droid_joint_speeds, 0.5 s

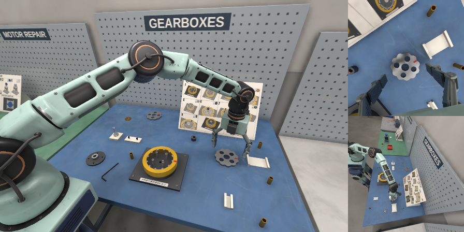R joints 30 69 -35 58 37 64 -48, 483 -471 60, 0 1 -100, -26 -96 0, 120. Torso joints 441. Base. Camera -81 -398 584, 80 25 -54, 28 -96 -3

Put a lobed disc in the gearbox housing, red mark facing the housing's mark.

[0.01, 0.05, 0.02, -0.02, 0.01, -0.04, 0.00, 0.13, 0.000, 0.000, 0.000, 0.000]
